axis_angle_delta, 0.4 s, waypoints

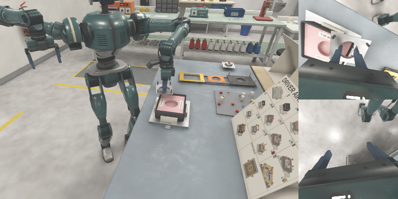R 250 -380 235, 0 0 -100, -18 98 0, 110. L 523 134 101, 1 -3 -100, -87 49 -3, 36. Base. Camera 1248 -334 604, -74 38 -56, 46 89 1

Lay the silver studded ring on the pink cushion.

right position: 0.0 0.0 0.0
left position: 0.0 0.0 0.1; gripper: 4.0
base: 0.6 0.9 -1.0
